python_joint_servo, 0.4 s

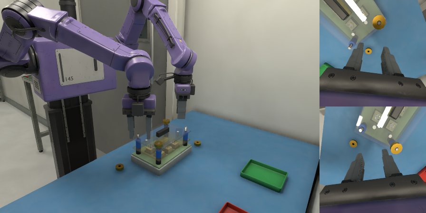R joints 125 -2 40 73 -14 -75 109, 553 -9 138, 1 0 -100, 69 73 1, 42. L joints 147 -1 5 99 12 -56 70, 517 212 139, 0 0 -100, -75 66 0, 42. Torso joints 688. Base. Camera 1050 -369 457, -70 62 -35, 66 75 1
right.servo_j([2.183, -0.039, 0.707, 1.272, -0.249, -1.308, 1.905])
right.gripper.move(0.042)
left.servo_j([2.566, -0.014, 0.083, 1.735, 0.214, -0.975, 1.221])
left.gripper.move(0.042)
torso.move(0.688)
base.move(0.000, 0.000, 0.000)

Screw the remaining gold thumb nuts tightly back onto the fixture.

right.servo_j([2.119, 0.195, 0.773, 1.606, -0.621, -1.151, 1.288])
left.servo_j([2.298, 0.178, 0.123, 1.506, -0.035, -0.958, 0.678])
